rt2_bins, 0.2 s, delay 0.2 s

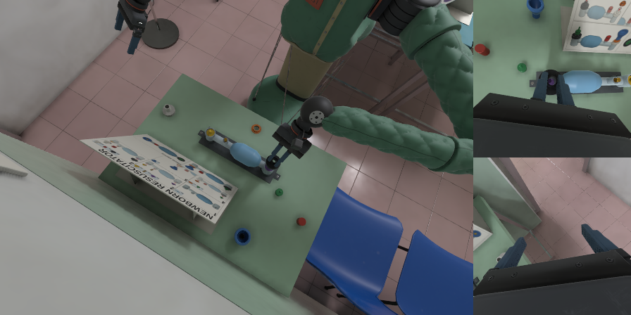R 660 -525 979, 56 -27 -79, -43 -90 0, 110. L 712 160 929, 61 -8 -78, -13 -99 0, 18. Base. Camera 981 137 1630, -28 -12 -95, -57 82 6

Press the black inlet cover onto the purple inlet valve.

0 128 128 128 128 128 128 0 128 128 123 128 128 128 255 128 128 128
